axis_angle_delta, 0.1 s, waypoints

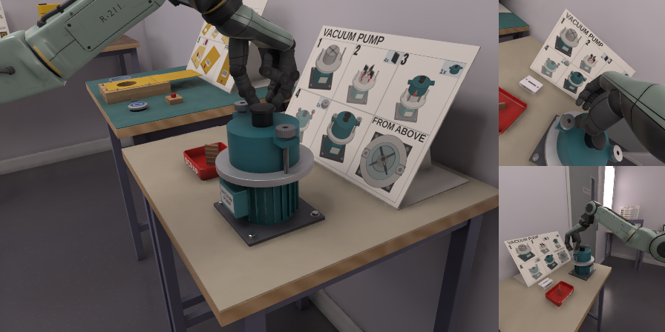R 702 -97 197, 0 0 -100, 100 -3 0, 21, tips 16 40 146, 31 79 149, 8 79 149, -13 52 67. Base. Camera 344 -696 405, 43 79 -44, 86 -50 -6

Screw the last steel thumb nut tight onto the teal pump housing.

position: -2.1 0.9 -0.1; rotation: -0.53 0.25 0.81 0.2; gripper: 3.1; thumb: -0.2 -1.1 0.1; index: 0.0 0.0 0.0; middle: 0.0 0.0 0.0; ring: 0.0 -0.1 0.1
base: 0.0 0.0 0.0
